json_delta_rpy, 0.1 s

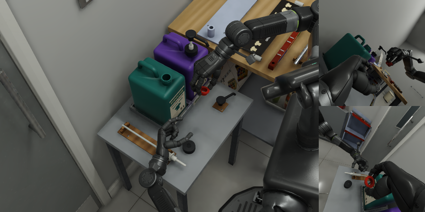R 402 -217 280, 8 24 -97, 58 77 24, 35, tips 15 22 125, 24 72 126, 6 72 125, -10 40 66, -22 39 59. L 430 -95 187, -61 -79 9, -78 57 -26, 34, tips 15 -13 125, 15 -80 125, 7 -43 74, -10 -40 66, -21 -39 60. Base. Camera 127 541 1397, 29 -47 -83, -91 -41 -8

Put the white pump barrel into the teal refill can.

{"right": {"position": {"x": 4.4, "y": -4.3, "z": 7.9}, "rotation": {"roll": -2.5, "pitch": 1.2, "yaw": -3.0}, "grip": 0.34}, "left": {"position": {"x": 4.1, "y": 4.6, "z": -1.0}, "rotation": {"roll": 1.6, "pitch": -3.3, "yaw": -1.3}}}
